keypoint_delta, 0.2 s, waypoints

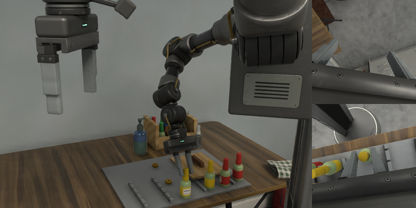R 108 581 1076, 21 87 -46, -91 0 -40, 29. L -128 141 511, 0 100 0, -23 0 -97, 110. Base. Camera 1441, 0 29 96, 100 0 0

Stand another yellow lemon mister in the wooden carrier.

R500500500487500494513500505 L500500500 B500500500
